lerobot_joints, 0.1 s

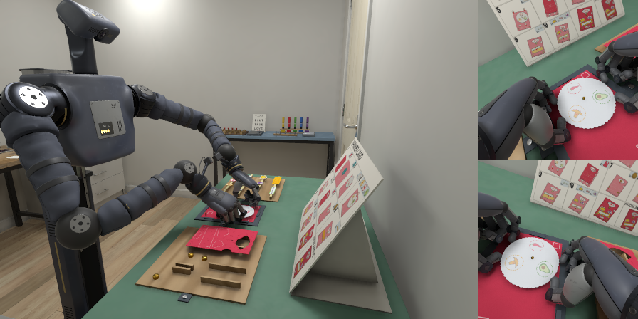R joints 34 13 -62 102 3 -77 81, 508 58 -2, 8 34 -94, 99 -13 4, 16, tips 19 25 107, 17 69 107, 7 44 75, -10 40 66, -21 39 60. L joints 52 56 -80 109 36 -39 69, 521 163 -2, 0 -34 -94, -99 12 -4, 16, tips 19 -25 106, 17 -68 107, 6 -43 74, -10 -40 66, -21 -39 60. Torso joints 676. Camera 798 -727 412, -31 92 -24, 95 31 -2
{"right_j1.pos": 33.8, "right_j2.pos": 13.3, "right_j3.pos": -62.5, "right_j4.pos": 102.4, "right_j5.pos": 3.4, "right_j6.pos": -76.7, "right_j7.pos": 80.6, "right_grip.pos": 17, "right_thumb_x.pos": 19.2, "right_thumb_y.pos": 25.1, "right_thumb_z.pos": 107.0, "right_index_x.pos": 17.1, "right_index_y.pos": 68.6, "right_index_z.pos": 107.2, "right_middle_x.pos": 6.6, "right_middle_y.pos": 43.7, "right_middle_z.pos": 74.6, "right_ring_x.pos": -9.8, "right_ring_y.pos": 40.2, "right_ring_z.pos": 65.9, "right_little_x.pos": -21.3, "right_little_y.pos": 39.2, "right_little_z.pos": 59.5, "left_j1.pos": 52.3, "left_j2.pos": 56.4, "left_j3.pos": -80.0, "left_j4.pos": 109.3, "left_j5.pos": 36.5, "left_j6.pos": -38.6, "left_j7.pos": 68.7, "left_grip.pos": 16, "left_thumb_x.pos": 18.8, "left_thumb_y.pos": -25.2, "left_thumb_z.pos": 106.5, "left_index_x.pos": 17.1, "left_index_y.pos": -68.3, "left_index_z.pos": 107.1, "left_middle_x.pos": 6.1, "left_middle_y.pos": -43.5, "left_middle_z.pos": 74.2, "left_ring_x.pos": -9.9, "left_ring_y.pos": -40.1, "left_ring_z.pos": 66.4, "left_little_x.pos": -21.3, "left_little_y.pos": -39.2, "left_little_z.pos": 59.7, "t1.pos": 675.9}

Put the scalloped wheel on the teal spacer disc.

{"right_j1.pos": 33.8, "right_j2.pos": 13.7, "right_j3.pos": -62.2, "right_j4.pos": 103.0, "right_j5.pos": 3.6, "right_j6.pos": -77.1, "right_j7.pos": 80.5, "right_grip.pos": 17, "right_thumb_x.pos": 20.6, "right_thumb_y.pos": 25.0, "right_thumb_z.pos": 106.3, "right_index_x.pos": 16.8, "right_index_y.pos": 68.8, "right_index_z.pos": 107.2, "right_middle_x.pos": 6.6, "right_middle_y.pos": 43.7, "right_middle_z.pos": 74.8, "right_ring_x.pos": -9.8, "right_ring_y.pos": 40.2, "right_ring_z.pos": 66.0, "right_little_x.pos": -21.1, "right_little_y.pos": 39.2, "right_little_z.pos": 59.6, "left_j1.pos": 52.5, "left_j2.pos": 56.8, "left_j3.pos": -80.0, "left_j4.pos": 109.3, "left_j5.pos": 37.0, "left_j6.pos": -38.4, "left_j7.pos": 68.3, "left_grip.pos": 17, "left_thumb_x.pos": 19.8, "left_thumb_y.pos": -25.8, "left_thumb_z.pos": 107.3, "left_index_x.pos": 17.1, "left_index_y.pos": -69.4, "left_index_z.pos": 107.2, "left_middle_x.pos": 6.2, "left_middle_y.pos": -42.8, "left_middle_z.pos": 74.3, "left_ring_x.pos": -10.3, "left_ring_y.pos": -40.5, "left_ring_z.pos": 66.0, "left_little_x.pos": -21.1, "left_little_y.pos": -39.2, "left_little_z.pos": 59.8, "t1.pos": 675.9}
